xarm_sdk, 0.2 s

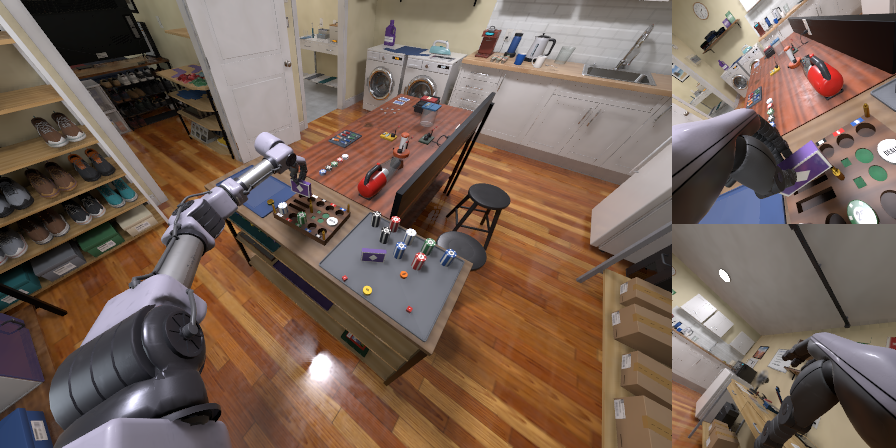R 317 -250 189, 88 0 -47, 47 0 88, 96, tips 15 -12 123, 26 105 124, 5 106 125, -16 106 122, -40 102 103. L 451 781 197, -1 0 -100, -86 -51 0, 13, tips 15 -33 124, 22 -61 125, 5 -61 125, -12 -42 56, -28 -39 51. Base. Head 59 48. Camera 200 68 759, 34 57 -75, 86 -51 0
right.set_servo_cartesian([317.2, -249.9, 189.3, 118.3, -0.1, 90.1])
right.set_gripper_position(850)
right.move_thumb(15.0, -12.1, 123.1)
right.move_index(25.9, 105.4, 124.4)
right.move_middle(5.0, 106.4, 125.3)
right.move_ring(-16.1, 106.2, 121.7)
right.move_little(-39.7, 102.0, 103.2)
left.set_servo_cartesian([451.2, 781.0, 197.1, 179.7, 0.2, -59.1])
left.set_gripper_position(115)
left.move_thumb(15.1, -33.3, 124.0)
left.move_index(21.7, -61.4, 125.4)
left.move_middle(5.0, -61.1, 125.2)
left.move_ring(-11.7, -42.1, 56.3)
left.move_little(-27.5, -39.2, 51.4)
base.move(0.0, 0.0, 0.0)
head.move(59.3, 48.2)

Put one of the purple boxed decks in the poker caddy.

right.set_servo_cartesian([317.6, -250.2, 189.5, 118.2, 0.0, 89.9])
right.move_ring(-16.1, 106.2, 121.8)
left.set_servo_cartesian([430.2, 798.2, 167.0, 180.0, -0.2, -63.6])
left.set_gripper_position(0)
left.move_thumb(16.2, -49.5, 118.5)
left.move_index(20.7, -52.7, 122.6)
left.move_middle(5.0, -53.3, 122.1)
left.move_ring(-11.5, -41.3, 56.7)
left.move_little(-27.3, -39.3, 51.3)
base.move(0.1, -0.1, 0.0)
head.move(59.1, 48.2)
